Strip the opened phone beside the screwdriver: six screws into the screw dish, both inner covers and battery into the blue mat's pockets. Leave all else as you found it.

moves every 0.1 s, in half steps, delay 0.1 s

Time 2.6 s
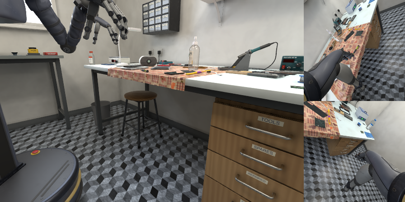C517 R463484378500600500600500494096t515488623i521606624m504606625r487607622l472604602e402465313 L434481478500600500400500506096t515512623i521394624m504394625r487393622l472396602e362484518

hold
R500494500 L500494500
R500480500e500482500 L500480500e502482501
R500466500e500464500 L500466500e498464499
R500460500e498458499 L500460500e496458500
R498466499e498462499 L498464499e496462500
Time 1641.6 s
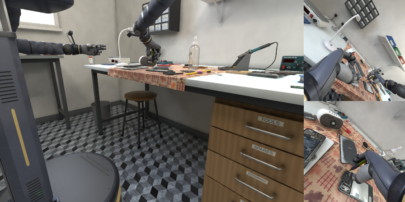C517 R500508500510598515566483573023t515528624i524566625m506566625r490541566l479539560e520432413 L414486527594500467467500406035t515478624i524428625m506428625r490460566l478461559e316483455

R497522501496580500500e441544566
R497522498497566501500e448528559
R497520498497550501500e459516545
R499520497497528501500e474512526
R501520498497510501500
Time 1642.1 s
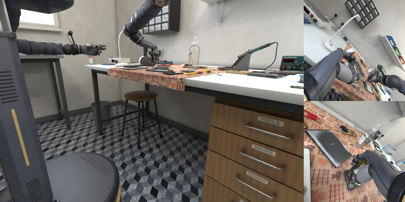C517 R499508501517598505597483517023t515528624i524566625m506566625r490541566l479539560e507440429 L414486527594500467467500406035t515478624i524428625m506428625r490460566l478461559e316483456

hold
hold
hold
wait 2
Rt500503500i500495500m500496500
hold
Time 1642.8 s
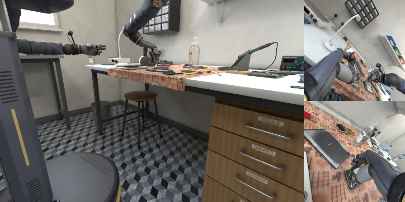C517 R499508501517598505598482513023t515528624i524566625m506566625r490541566l479539560e506440430 L414486527594500467467500406035t515478624i524428625m506428625r490460566l478461559e316483455

Rt500503500i500495500m500496500
Rt500503500i500495500m500496500
Ri500495500m500496500
Rt500503501i500495500m500496501
Rt500503500i500500499m500496500
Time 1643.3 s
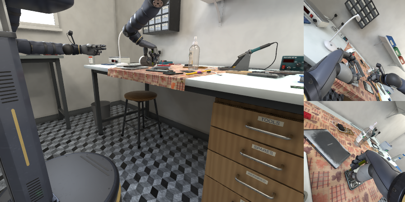C517 R499508501517598505598482513011t515533624i524559626m506559625r490541566l479539560e506440430 L414486527594500467467500406035t515478624i524428625m506428625r490460566l478461559e316483455

Rt500504500
Rt500502499i499496499m500499499
Rt500507498i499492499m500497498r500500499l500500498
Rt501514495i498489497m499493497r500500497
Rt502518493i498488496m499492496l501500497
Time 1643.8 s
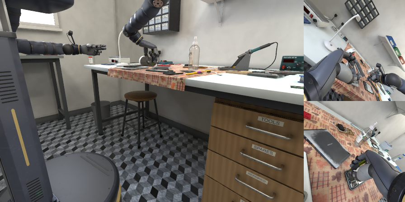C517 R499508501518598505598482513005t515536624i524557626m506555624r490541565l479539559e506440430 L414486527594500467467500406035t515478624i524428625m506428625r490460566l478461559e316483455

R500520496496498502500r500500497
R500520496496492502500i497488495m500496498r500500497l501501497
R502520497499486502500t503517494i496487495m500498500
R503520495499482502500r500500497l500500498
R502520494496480502500t502517494i497488496m500496499r500500497l500500498
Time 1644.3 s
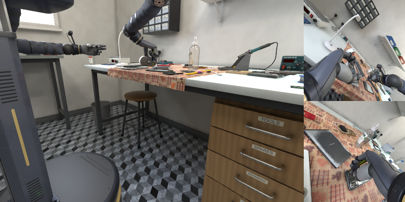C517 R499508501517598506596482520001t515538623i524557626m506551623r490541561l479540555e507439429 L414486527594500467467500406035t515478624i524428625m506428625r490460566l478461559e316483455

R503520495496476502500t502515494i498488496m500497498l500500498
R503520495497470501500t502512495i498489496m500498499r499501497l500501498
R503520495497466501500t501510497i498491497m500500499l500501498
R503520495497464501500t501508497i498492497m500501500e522488474
R503520495497462501500r500501499l500501499e523484472
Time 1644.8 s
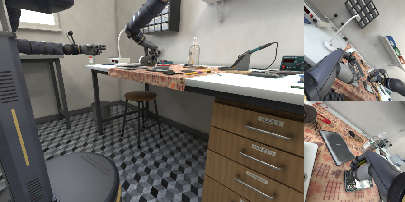C517 R500508501515598510588482544001t515538624i524557626m506550623r490541557l479540552e512437423 L414486527594500467467500406035t515478624i524428625m506428625r490460566l478461559e316483455

R503520495496460502500r500502499e523488467
R503520495496460502500t502511496m500499500e523492465
R503520495499460502500t502514495i497490496m500497499e521488468
R503520495499460502500t503515495i497489496
R503520495497460501500t502515495
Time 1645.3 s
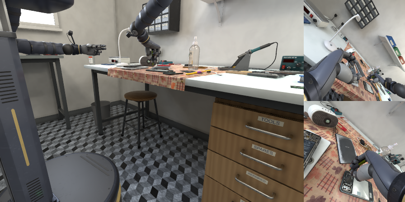C517 R500508500511598515566482573001t515538623i524557626m506550623r490543556l478541551e519432415 L414486527594500467467500406035t515478624i524428625m506428625r490460566l478461559e316483455

R503520495497460501500
R503520495497460501500t502513495
R503520495497460501500t502512496i498490497m500499500e511486479
R505522496496460502500t502510497e509482487
R505520496496460502500t502509497i498491497e508484488
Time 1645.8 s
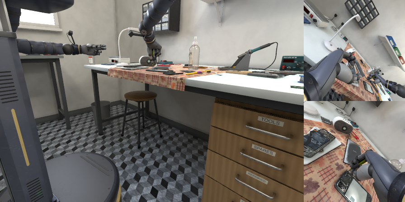C517 R500508500506598517534482592001t515538623i525557626m506551623r490543556l478541551e523427408 L414486527594500467467500406035t515478624i524428625m506428625r490460566l478461559e316483455

R503520495497460501500t501508497i498492497m501500500e505482496
R502522497497460501500t501506498i498493497m500501500
R504522498497460501500t501505499i498494498
R502520497497460501500
R503520495497460501500t502509497i498492497m500499500
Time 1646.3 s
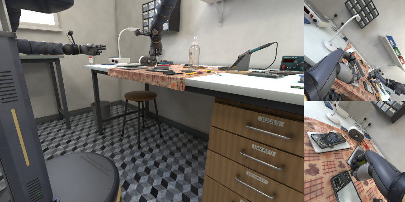C517 R501508500499598518498482598002t514537624i525557626m506551623r490543556l478541551e525419407 L414486527594500467467500406035t515478624i524428625m506428625r490460566l478461559e316483456

R504522498497460501500
R504522498497460501500i498491497
R502520497497460501500t501508498
R502522497497460501500
R503522499497462501500
